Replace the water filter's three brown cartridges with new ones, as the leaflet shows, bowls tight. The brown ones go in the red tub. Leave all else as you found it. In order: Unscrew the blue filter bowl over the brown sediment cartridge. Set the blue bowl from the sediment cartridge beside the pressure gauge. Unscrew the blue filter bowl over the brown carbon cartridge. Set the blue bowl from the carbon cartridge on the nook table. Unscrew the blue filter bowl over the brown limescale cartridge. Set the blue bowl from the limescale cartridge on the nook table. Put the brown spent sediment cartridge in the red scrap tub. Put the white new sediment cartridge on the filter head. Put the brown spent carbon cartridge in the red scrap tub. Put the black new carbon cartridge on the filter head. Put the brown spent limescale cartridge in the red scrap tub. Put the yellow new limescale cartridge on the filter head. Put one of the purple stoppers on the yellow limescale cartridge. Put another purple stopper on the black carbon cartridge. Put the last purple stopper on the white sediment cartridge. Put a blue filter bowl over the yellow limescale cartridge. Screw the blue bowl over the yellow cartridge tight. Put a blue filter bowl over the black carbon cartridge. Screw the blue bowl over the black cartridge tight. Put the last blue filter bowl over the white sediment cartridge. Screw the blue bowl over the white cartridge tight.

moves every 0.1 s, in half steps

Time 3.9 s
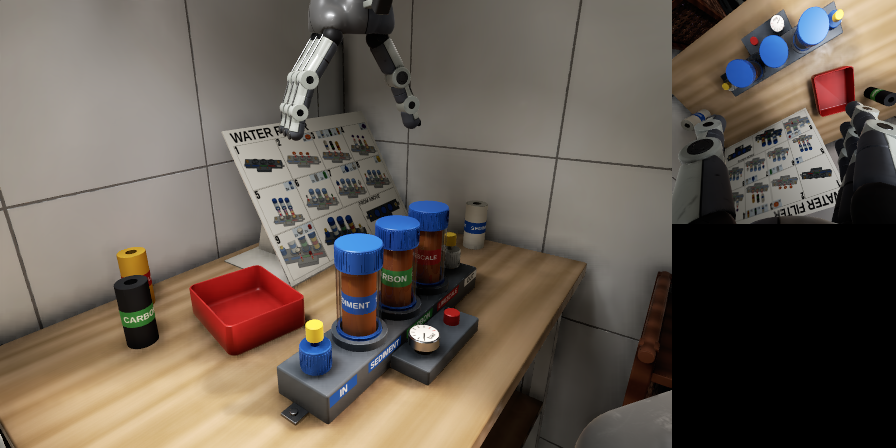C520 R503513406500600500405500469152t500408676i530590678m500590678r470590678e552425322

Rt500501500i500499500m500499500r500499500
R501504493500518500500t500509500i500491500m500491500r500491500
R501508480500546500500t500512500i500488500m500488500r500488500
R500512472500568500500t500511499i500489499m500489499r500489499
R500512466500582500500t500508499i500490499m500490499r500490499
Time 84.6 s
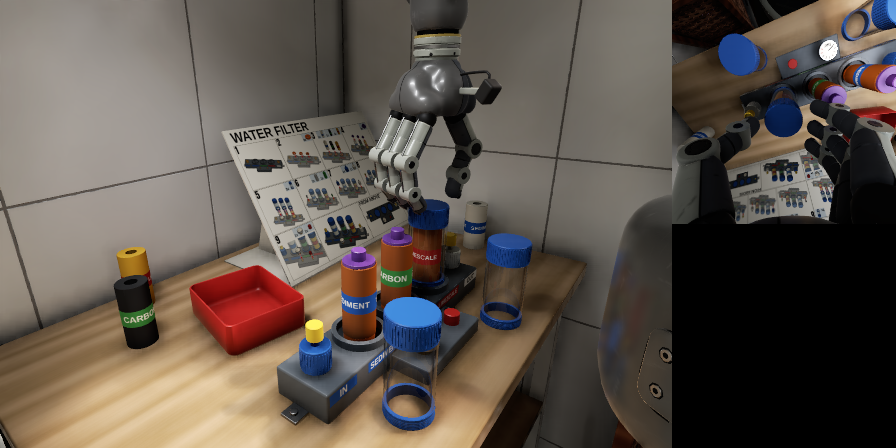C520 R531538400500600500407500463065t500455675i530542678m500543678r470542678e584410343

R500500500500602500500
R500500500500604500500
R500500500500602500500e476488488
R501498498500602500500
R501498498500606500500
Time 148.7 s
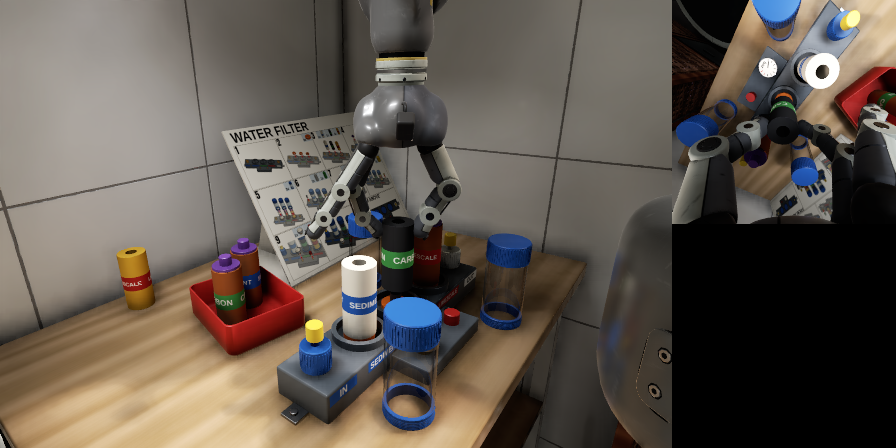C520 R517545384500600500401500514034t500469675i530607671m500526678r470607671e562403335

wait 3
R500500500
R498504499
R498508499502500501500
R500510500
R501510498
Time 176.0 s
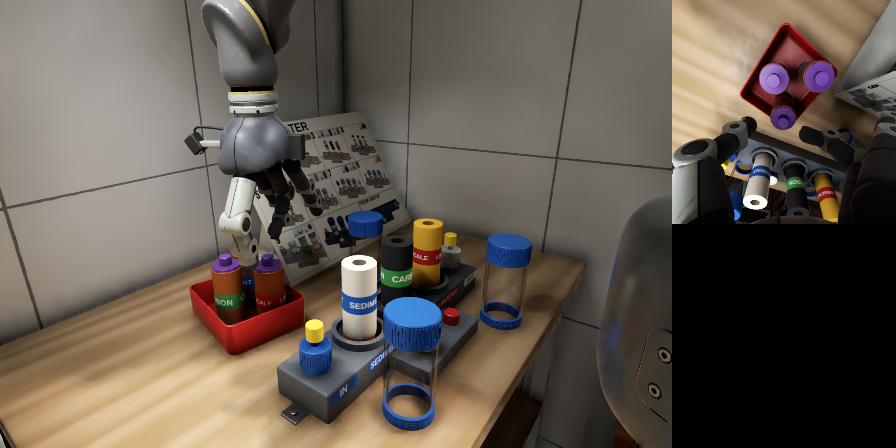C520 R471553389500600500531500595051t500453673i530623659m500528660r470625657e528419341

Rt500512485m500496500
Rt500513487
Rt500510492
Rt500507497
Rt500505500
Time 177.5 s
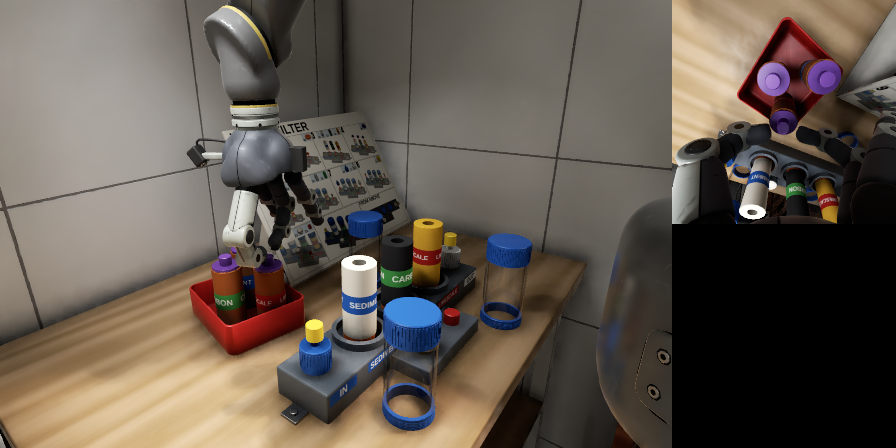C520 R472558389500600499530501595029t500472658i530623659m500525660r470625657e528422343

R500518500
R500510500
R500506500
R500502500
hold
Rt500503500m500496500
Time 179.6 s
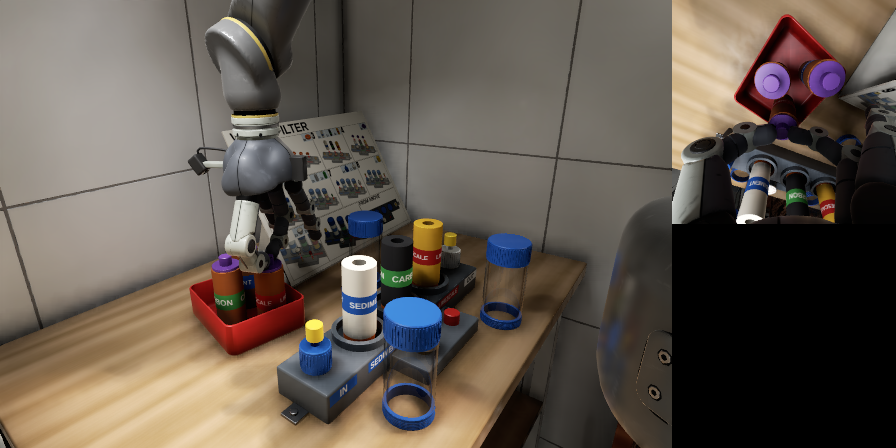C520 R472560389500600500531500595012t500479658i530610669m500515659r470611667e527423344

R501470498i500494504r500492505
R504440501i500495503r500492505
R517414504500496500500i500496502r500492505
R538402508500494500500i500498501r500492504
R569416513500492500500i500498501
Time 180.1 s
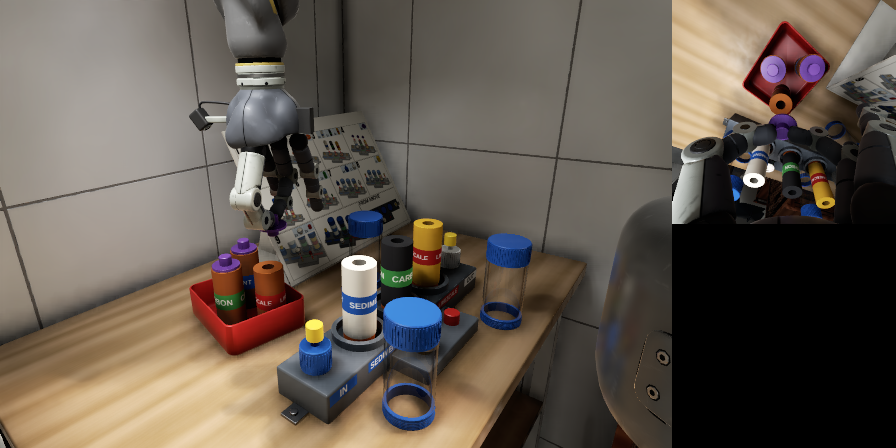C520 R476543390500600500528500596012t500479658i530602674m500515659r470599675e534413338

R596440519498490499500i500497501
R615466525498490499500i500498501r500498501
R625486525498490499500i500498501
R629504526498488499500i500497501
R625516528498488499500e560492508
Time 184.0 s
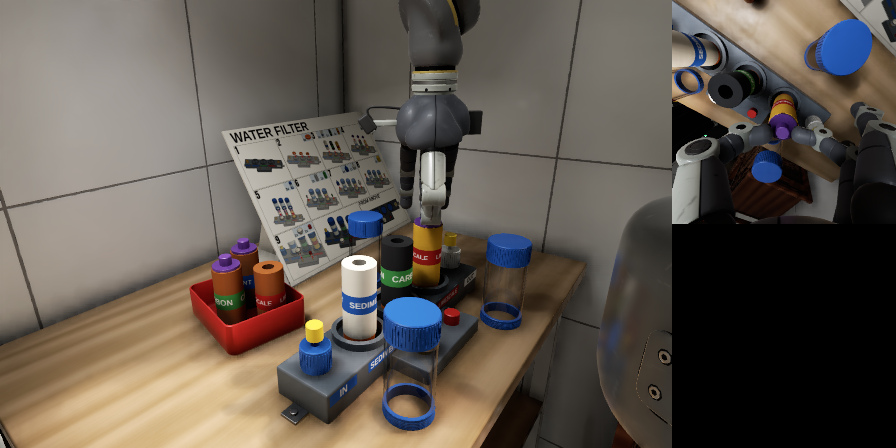C520 R530549401500600499514501599024t500474658i530598675m500521660r470599675e561408341

Rt500499500i500520487r500516490
Ri500515490r500514490
R500494500i500510492r500512490
R498474499500498500500i500507495r500510492
R491452498500496500500
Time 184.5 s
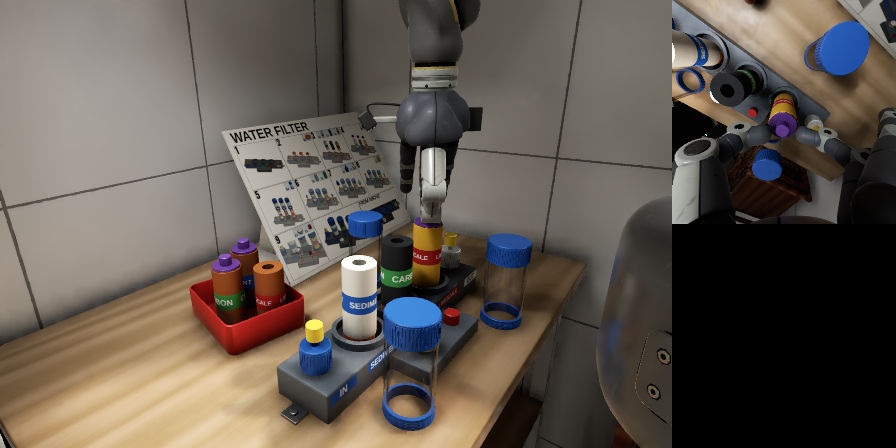C520 R530547401500600499513501599029t500472657i530622659m500525660r470621660e561407340

R467446493500490500500
R438452490500482500500i500501499r500501499
R406468488500474500500
R385482482500468500500
R376496480500464500500
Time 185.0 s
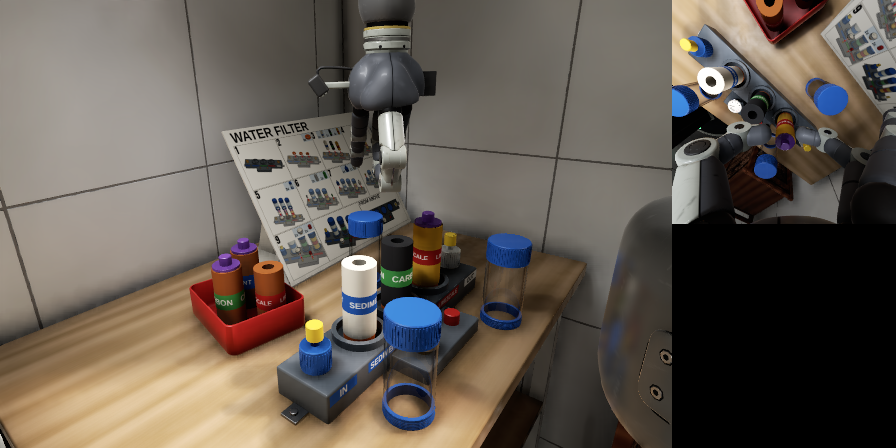C520 R510536398500600500493500600029t500472658i530625657m500525660r470624657e555404335

R373504481500462500500
R378514482500462500500e450536529
R378522482500462500500
R382532483502462501500
R386542481500464503500
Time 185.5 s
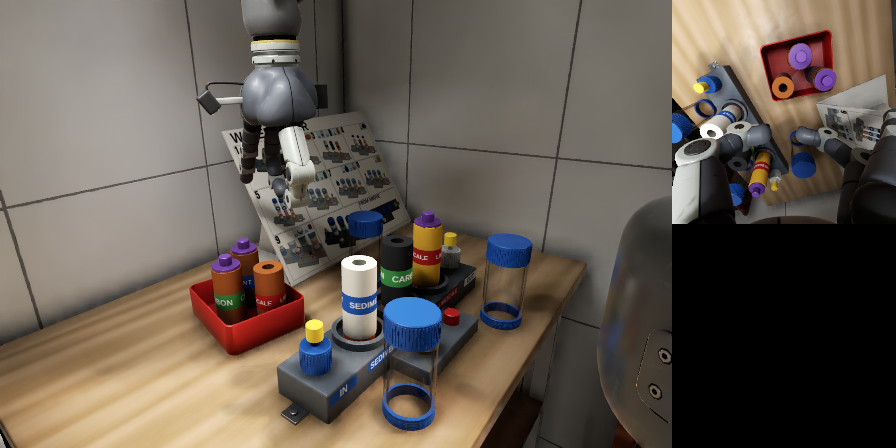C520 R476540393501600500458501591029t500472658i530625657m500525660r470625657e539415343

R402550484500472503500
R421552489502478501500
R447542492502486501500
R468530494502492501500
R487516500
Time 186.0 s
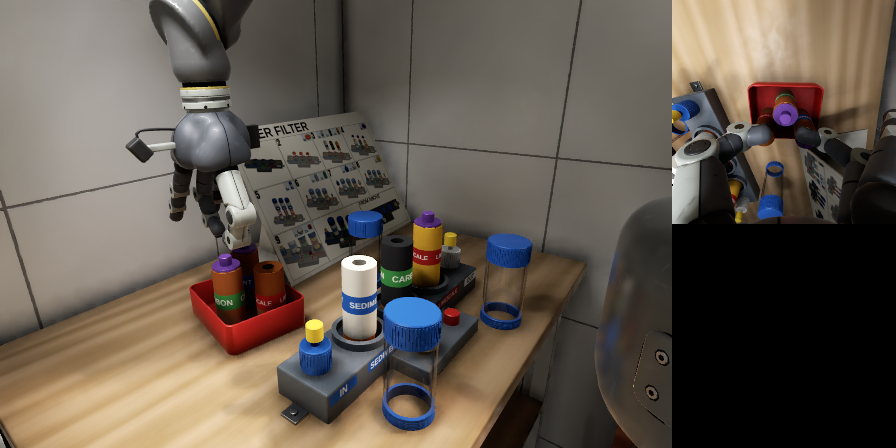C520 R456552390501600499441501581029t500473658i530625657m500525660r470625657e526428347

hold
R499500502
hold
hold
hold
R503510500
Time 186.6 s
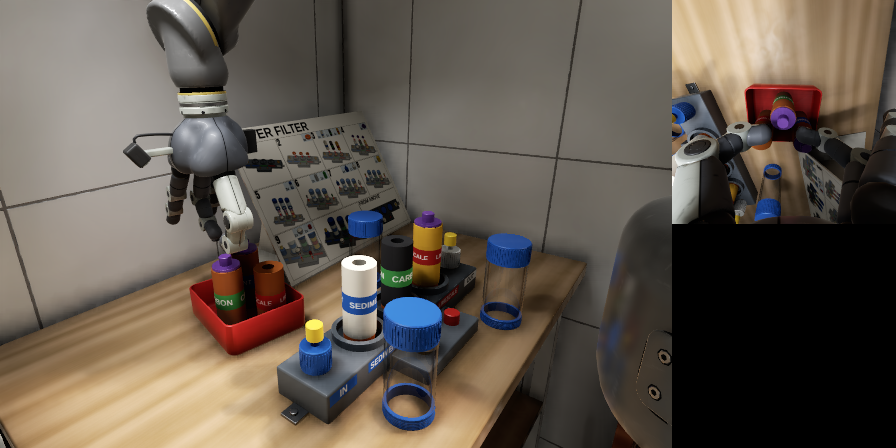C520 R456553390500600500441500581029t500473658i530625657m500525660r470625657e525429347

R502522501
R500528500
R500526500
R500520500
R500512500
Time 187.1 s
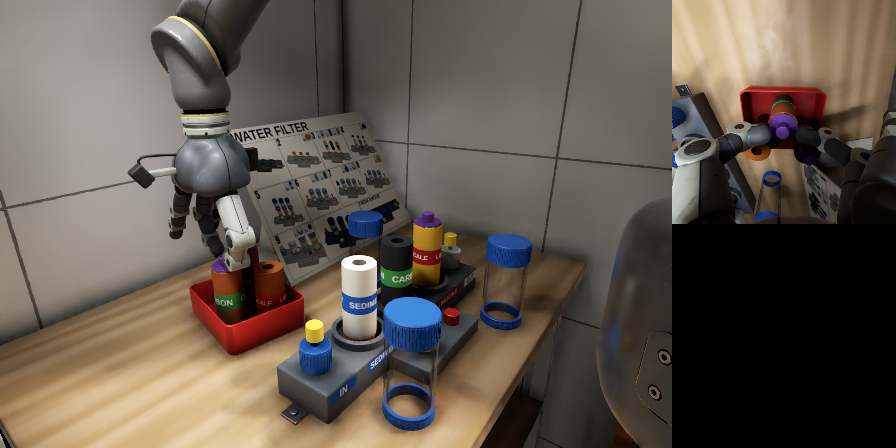C520 R456560390500600500441500581029t500473658i530625657m500525660r470625657e524432349

hold
hold
Rt500504500m500496500
Rt500505500
Rm500496500
Rt500504500m500496500
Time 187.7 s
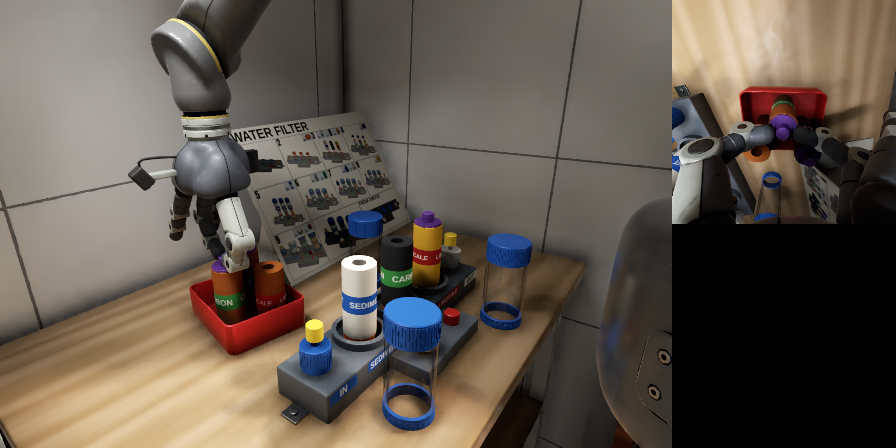C520 R456560390500600500441500581022t500476658i530625657m500521660r470625657e524432349

Rm500496500
Rt500503500m500496500
Rt500503500m500496500
Rt500504500m500496500
Rt500500499i500499501m500498499r500499501
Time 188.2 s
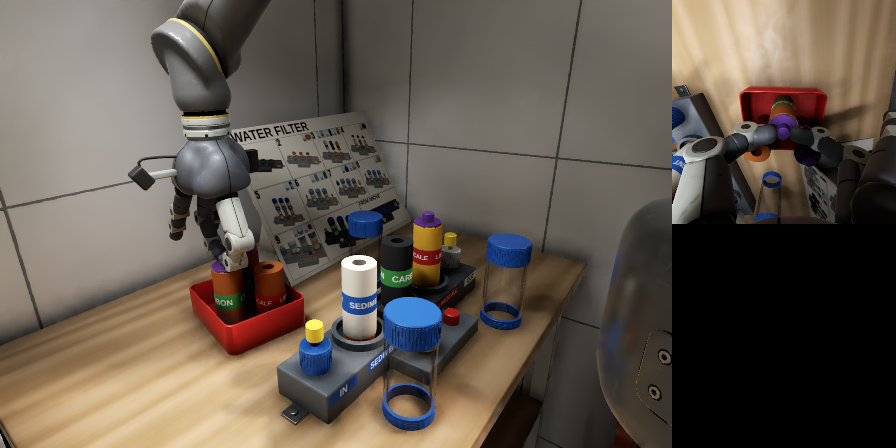C520 R456560390500600500441500581014t500480658i530625657m500517660r470625657e524432349

Rt500502498i500494505m500495497r500494505
Rt500504497i500493506m500491495r500493506
Ri500492506m500492496r500492506
Rt500506497i500492506m500491496r500492506
Ri500492506m500492497r500492506
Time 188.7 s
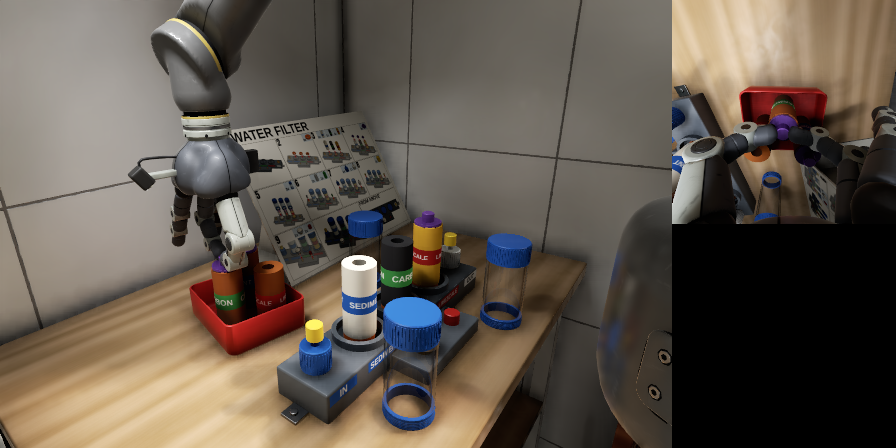C520 R456560390500600500441500581012t500480657i530615665m500515659r470615665e524432349

Ri500492505r500492505
Ri500492505r500492505
Ri500492505r500492505
R502494501i500492505r500492505
R502468501i500492505r500492505
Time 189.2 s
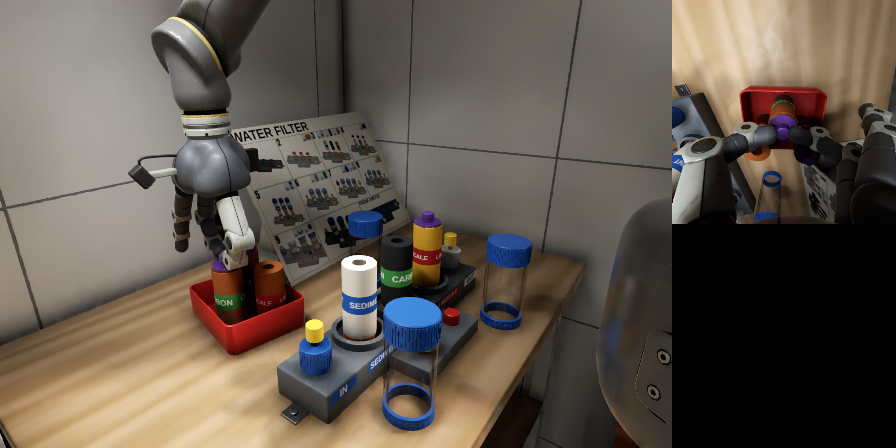C520 R456559390500600500441500581012t500480657i530603673m500515659r470602673e524432349

R504438498499498502500i500493504r500493504
R520412498499494502500
R541404498500490500500
R570418493500488500500e567432475
R600440489498486499500e580434473
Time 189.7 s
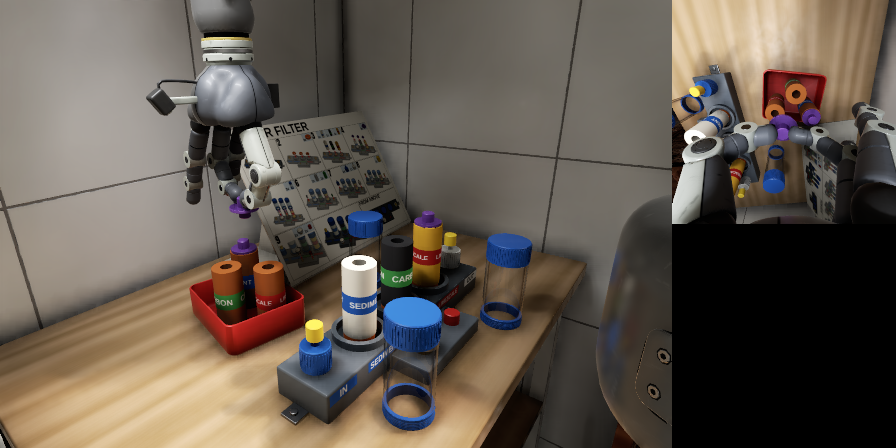C520 R468537389499600500435499576012t500480657i530597676m500515659r470597676e535417343

R621466489498486499500e581442471
R630486488498484499500e580450470
R631504489498484499500e571460473
R628516489498484499500e565468478
R615528489500486497500e553480486
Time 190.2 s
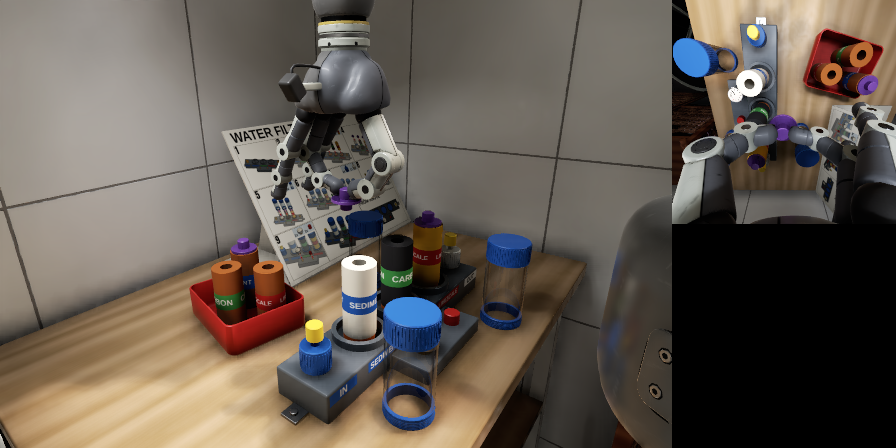C520 R503536385499600500424499565012t500480657i530597676m500515659r470597676e557403334

R597534489500490497500
R569532492498494499500
R542524496498496499500
R520514498
R506506499
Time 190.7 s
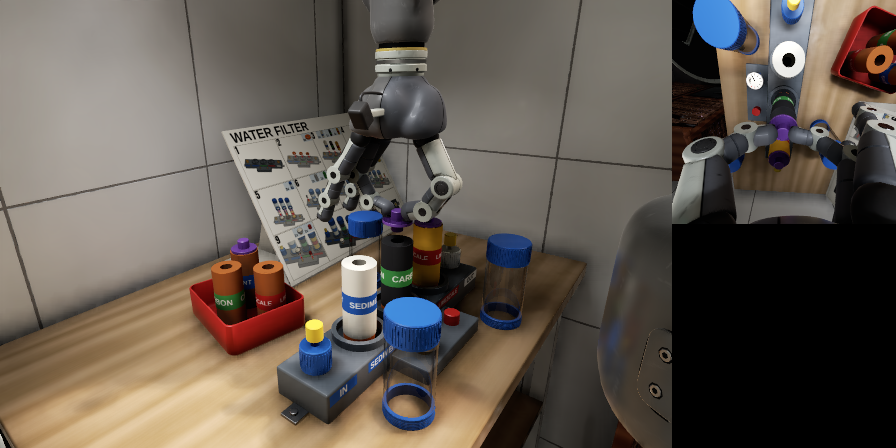C520 R516543384500600500421500561012t500480657i530597676m500515659r470597676e564402334

hold
hold
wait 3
R500502500
R500506500
R500508500
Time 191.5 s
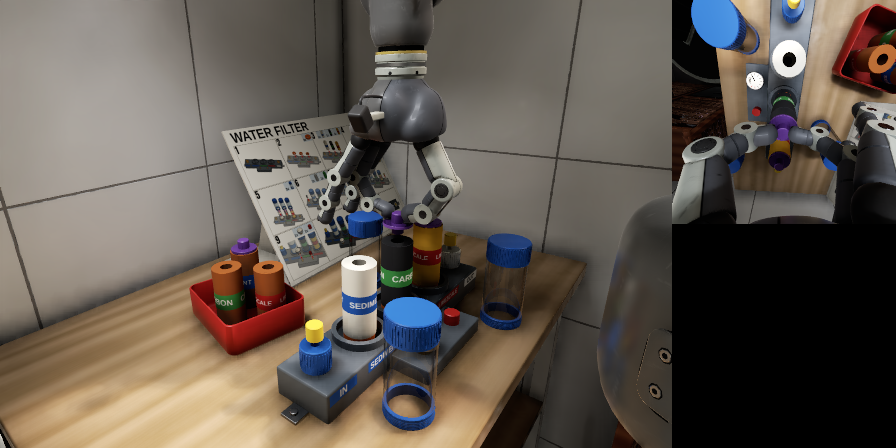C520 R516544384500600500421500561012t500480657i530597676m500515659r470597676e563403335

R500510500
R500510500
R500510500
R500512500
R501512498
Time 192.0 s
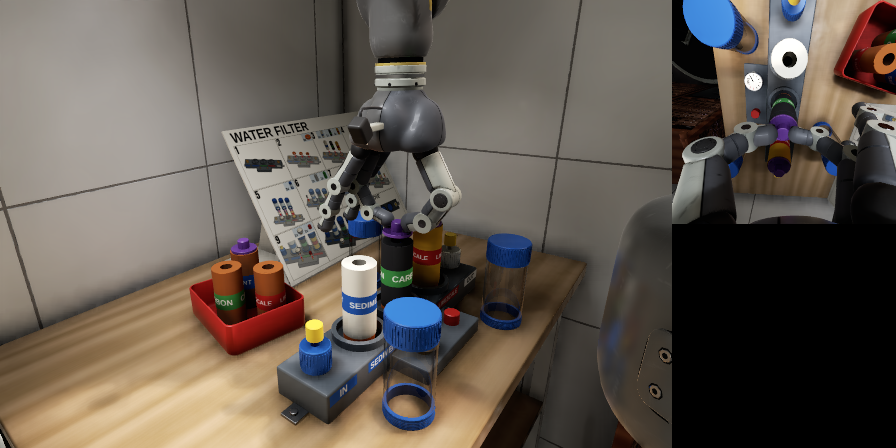C520 R516547384500600500421500561012t500480657i530597676m500515659r470597676e563404336

R501510498
R500510500
R500510500
hold
hold
hold
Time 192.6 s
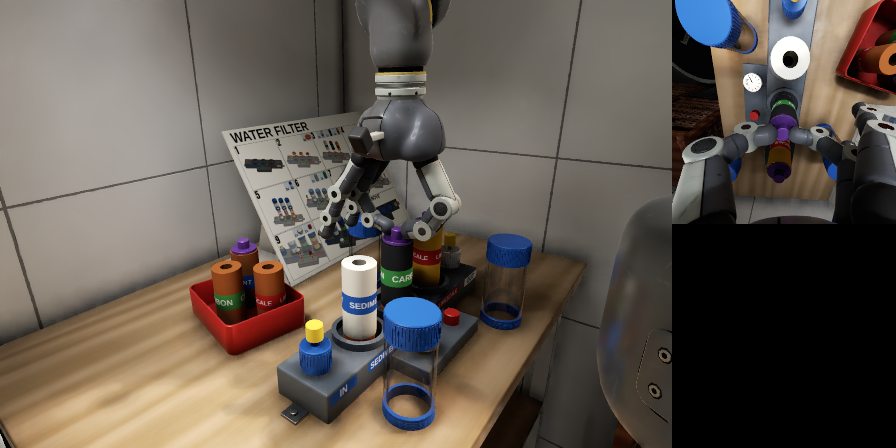C520 R516549384500600500421500561012t500480657i530597676m500515659r470597676e562405338

R500500500500502500500t500503499m500495498
R500500500500504500500t500501500m500499500
R500500500500504500500t500499500m500501500
Rt500497500m500502500
Rt500496499m500503499
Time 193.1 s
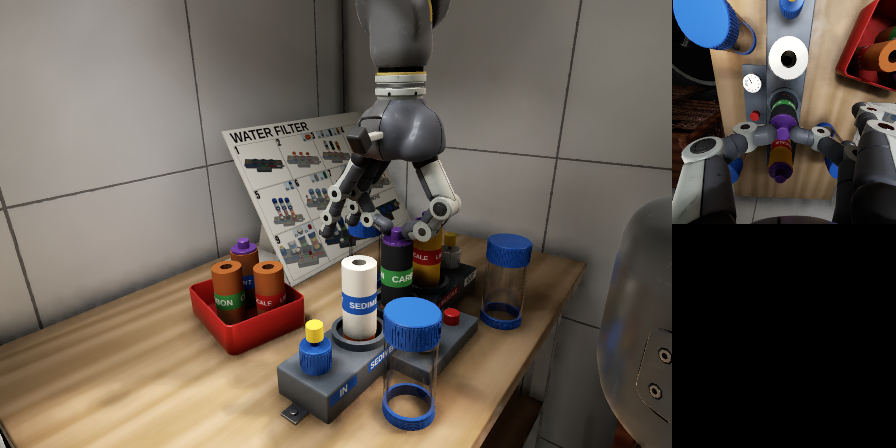C520 R516549384500600500422500563015t500479658i530597676m500517660r470597676e562405338

Rt500493500i500505497m500507500r500505497
Rt500495500i500515491m500507500r500516491
Ri500520487r500517490
Rr500515490
Ri500513490r500510493
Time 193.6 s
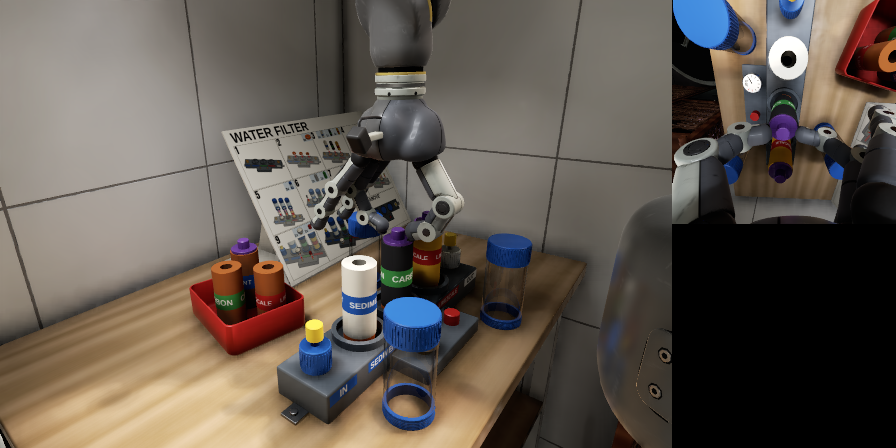C520 R516549384500600500422500563028t500473657i530615665m500525660r470614666e562405338

R500494500i500509493r500509492
R499472502500498500500i500507495r500507493
R492450504500496500500
R470444511500490500500i500501499r500505496
R441452521500484500500
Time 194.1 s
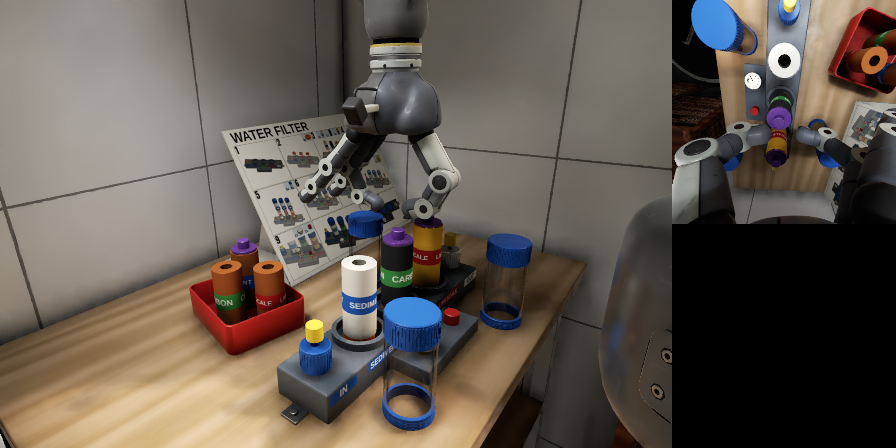C520 R513540385500600500420500560029t500472658i530623658m500525660r470619662e562402334

R411470533500478500500i500502498
R389486540500474500500r500504496
R379504543500470500500
R379516543500468500500r500503497
R385530542500468500500r500504496
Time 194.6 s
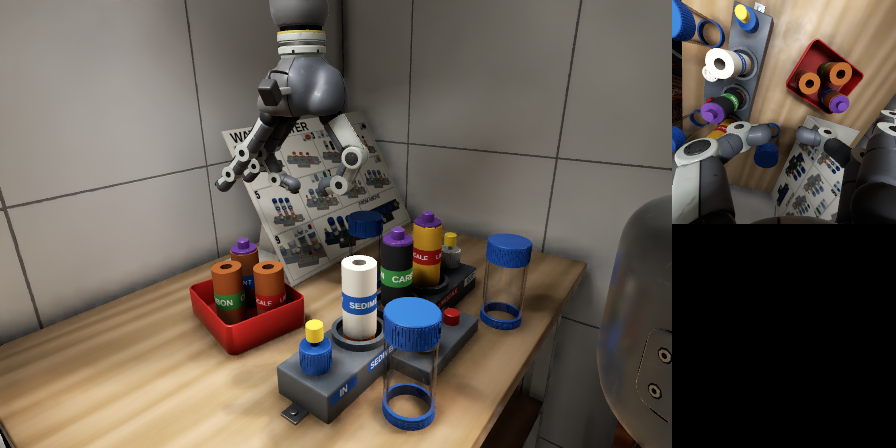C520 R484537396500600499407501537029t500472658i530622659m500525660r470621660e549414345

R392542540502470501500r500503497
R407554534503474503500r500503497
R426558527503480503500
R452550517502488501500i500503497r500503497
R473536511502494501500
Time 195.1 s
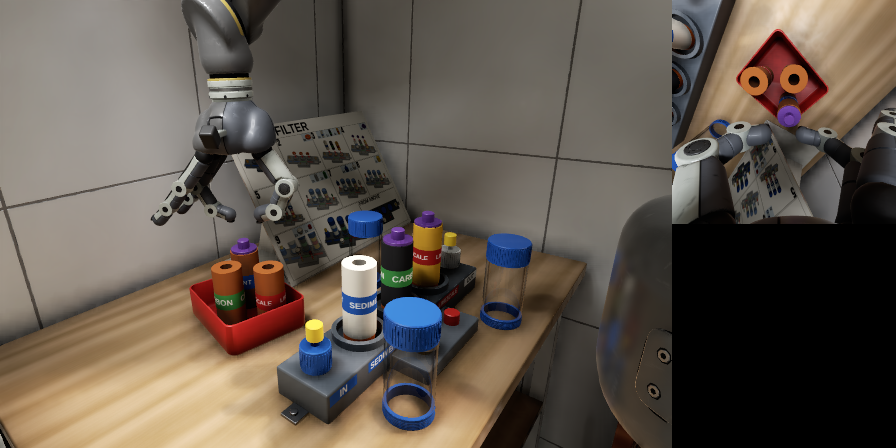C520 R461551404501600499401501516029t500472658i530622659m500525660r470620661e532435355

R486518507503496503500
Rr500503497
hold
Rr500503497
Rr500503497
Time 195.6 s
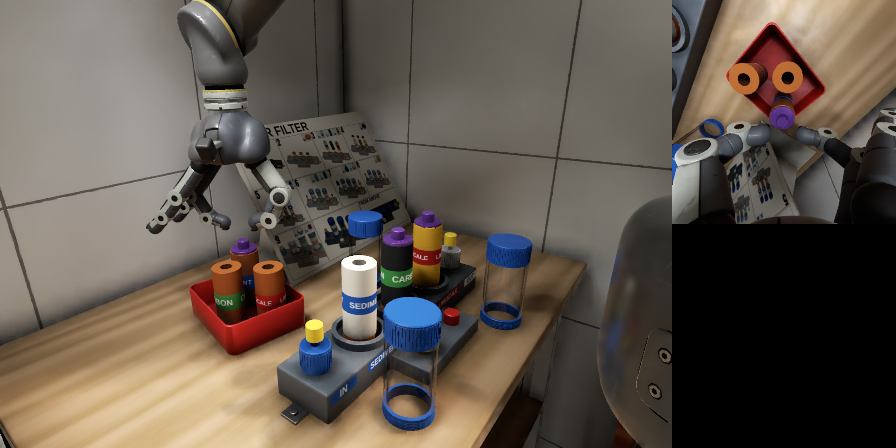C520 R459553405500600500401500514029t500472658i530622659m500525660r470617663e531437356

Rr500503497
Rr500503497
hold
R500502500r500505496
R500512500
R503522500
R503526500r500505496
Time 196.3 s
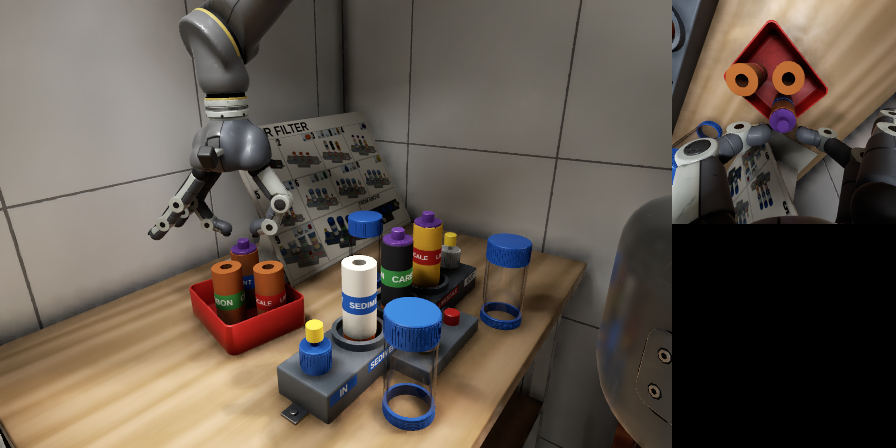C520 R459556405500600500401500514029t500472658i530622659m500525660r470621661e530438357

R500526500r500505496
R500520500
R500512500
hold
Rr500502498
Rt500504500i500503497m500496500
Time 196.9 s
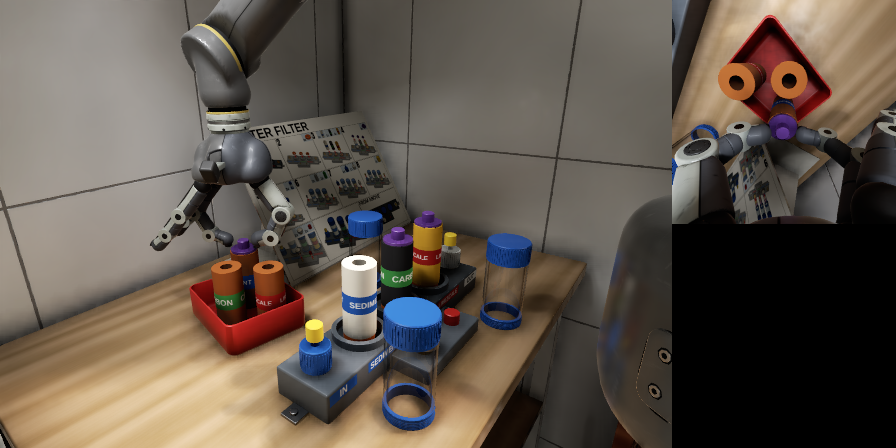C520 R459560405500600500401500514029t500472658i530622659m500525660r470623659e529440358

Rt500505500m500495500r500502498
hold
Rt500504500i500503497m500495500
Rm500495500
Rt500503500m500495500
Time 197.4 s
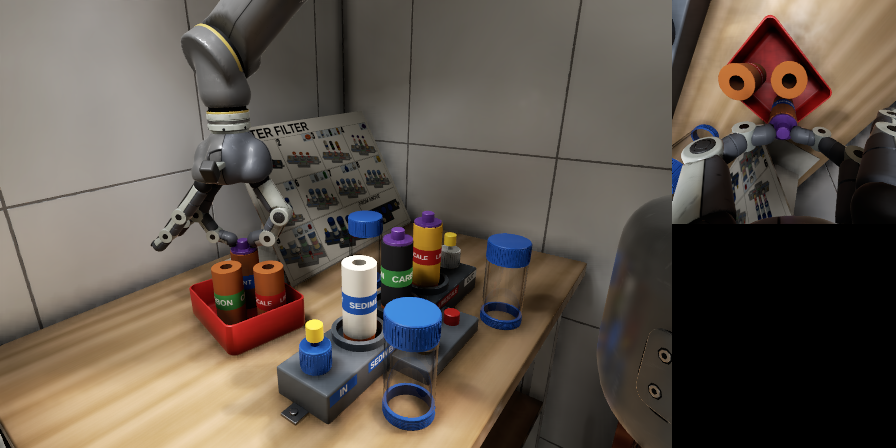C520 R459560405500600500401500514016t500478658i530621660m500517660r470622659e529440358

Rt500503500m500495500
Rt500499500m500499500
Rt500501499i500502498m500497498r500501499
Rt500504497i500498501m500493496r500497502
Rt500505497i500494504m500491495r500493506
Ri500493505m500492496r500492506
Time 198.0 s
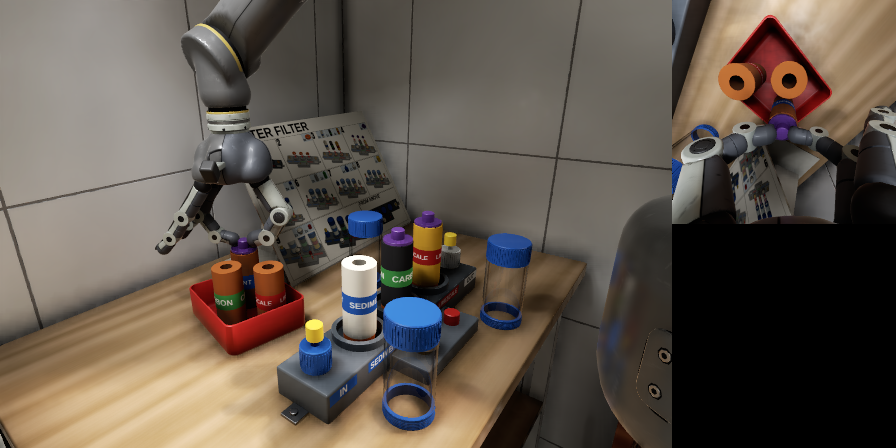C520 R459560405500600500401500514012t500479657i530613667m500514659r470615665e529440358

Rt500506497i500496503m500492496r500494504
Ri500499501r500495503
Rt500506498i500501500r500493504
R500496500r500492505e506502505
R500470500r500492505
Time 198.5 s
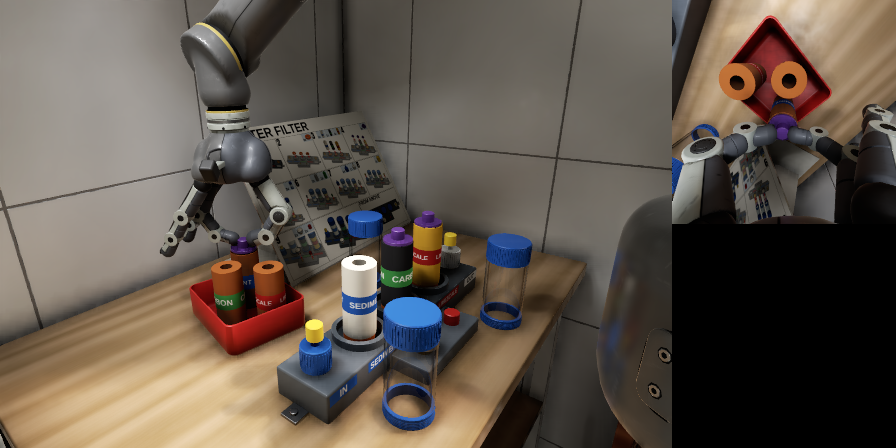C520 R459559405500600500401500514012t500479657i530608670m500515659r470605672e530440358

R504440498i500497501r500493504
R515414489i500496502
R526404478i500495503
R547416459i500493504r500498501
R570438441
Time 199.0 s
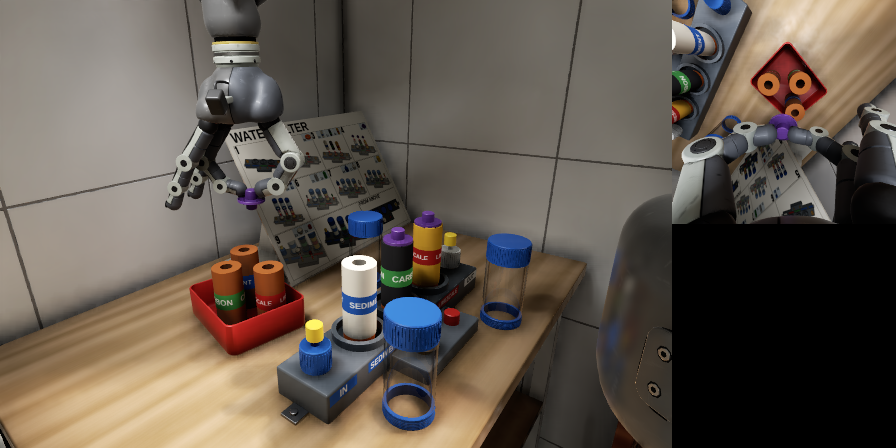C520 R467537398499600501401499514012t500479658i530601674m500515659r470599675e538424351

R587462426
R595482420498498499500
R597502417
R594516417
R586530428
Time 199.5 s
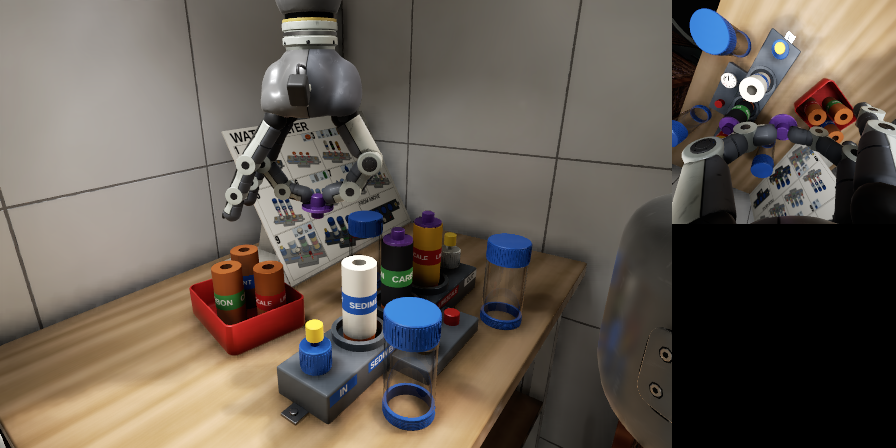C520 R493536376499600501401499514012t500479658i530599675m500515659r470599675e555404335

R570536441e532482477
R550532458e520492491
R532524474
R514514486
hold
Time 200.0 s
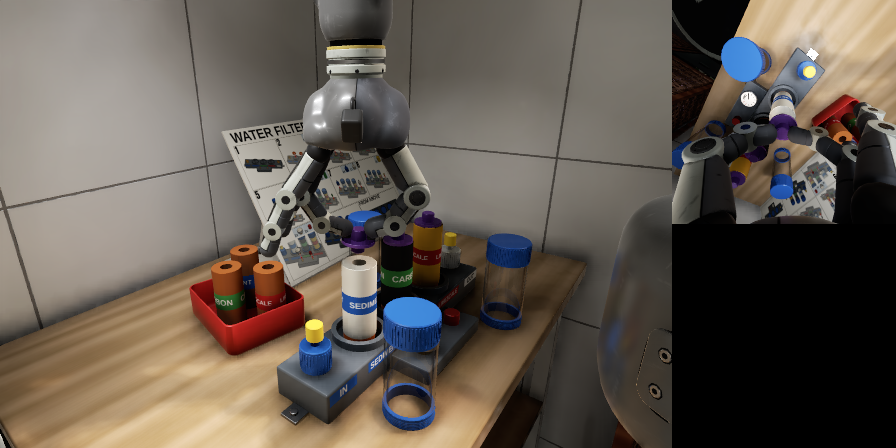C520 R502543367500600501401500513012t500479658i530599675m500515659r470599675e559401331

hold
hold
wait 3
R501502498500498500500
R501506498
R501510498
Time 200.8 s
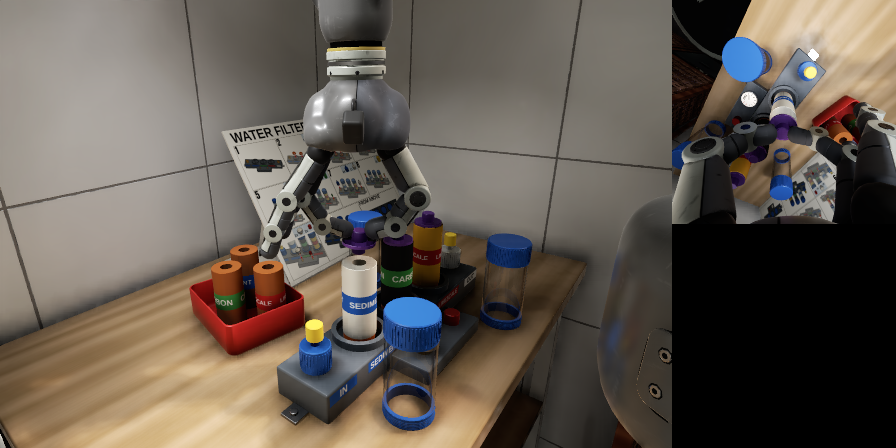C520 R503543367500600500401500513012t500479658i530599675m500515659r470599675e559401332

R501510498
R500510500
R500510500
R500510500
R500510500
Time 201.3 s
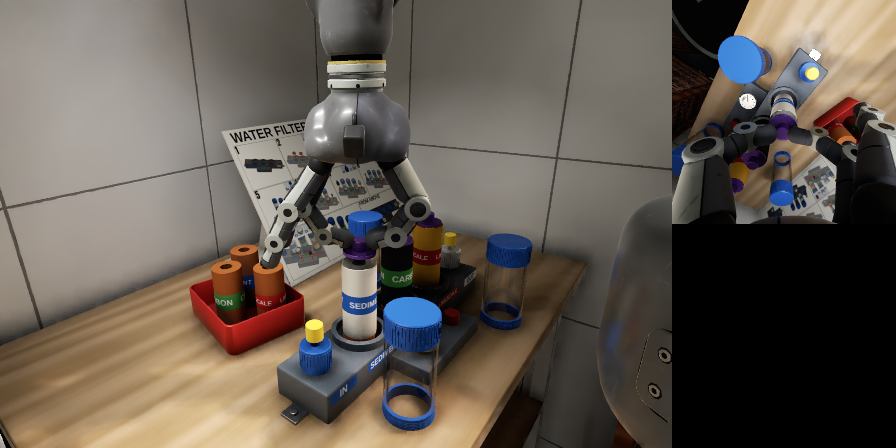C520 R503546367500600500401500513012t500479658i530599675m500515659r470599675e558402333

R500512500
R500512500
R500510500
hold
hold
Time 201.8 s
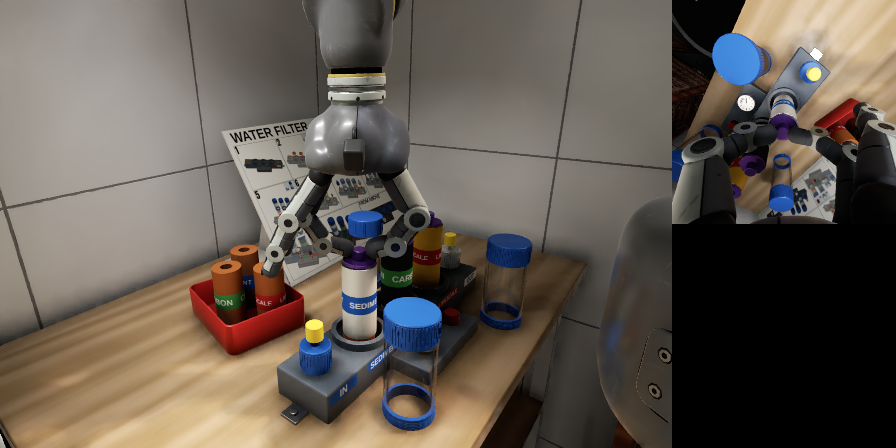C520 R503549367500600500401500513012t500479658i530599675m500515659r470599675e557404335

Rt500506497i500499500m500492497r500499500
R500500500499502502500t500503499m500496499
R500500500499504502500t500499500i500501500m500499500r500501500
R500500500500504500500t500498500i500501500m500501500r500501500
Rt500497500m500503499
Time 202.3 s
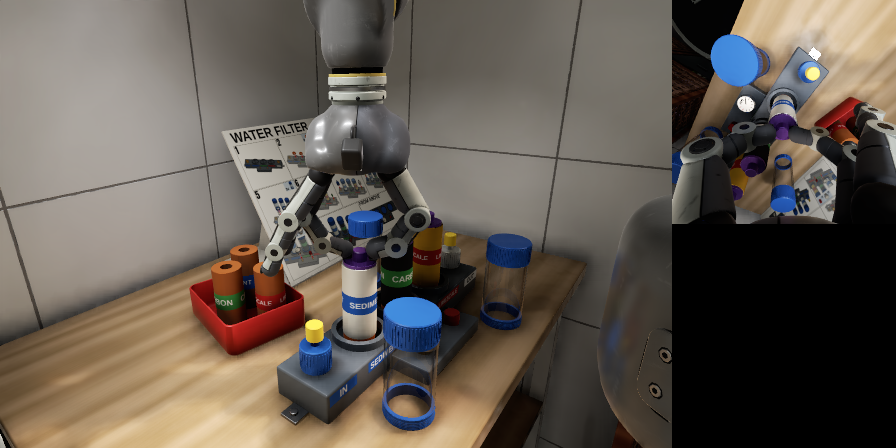C520 R503549367500600500401500515015t500478658i530599675m500516660r470599675e557404335

Rt500496500m500504499
Rt500493500i500508495m500508500r500508495
Rt500496500i500514491r500514491
Ri500515490r500520487
Ri500515489r500516489
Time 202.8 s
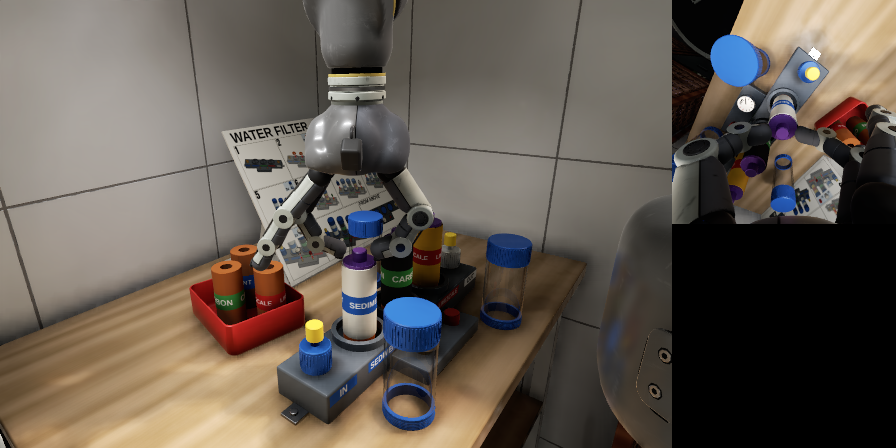C520 R503549367500600500401500515028t500472658i530612667m500524660r470615665e557404335

Ri500513490m500501500r500512491
R500496500i500510492
R500478500r500504496
R500458500
R503458500r500503497
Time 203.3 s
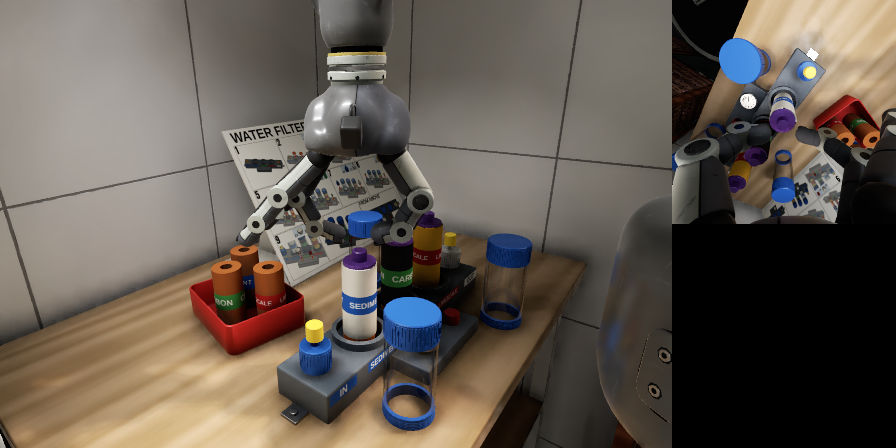C520 R503543367499600500401499515029t500472658i530624657m500525660r470621660e559401332

R500470500r500505496
R500484500
Rr500503497
hold
hold
Rm500501501
